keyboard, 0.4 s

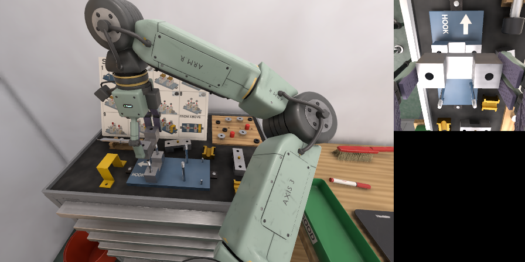R -129 257 299, -1 100 0, 8 0 100, 92. Base. Camera 1347, 0 61 80, 100 0 0

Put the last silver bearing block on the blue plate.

> d75 r4 s10 x10
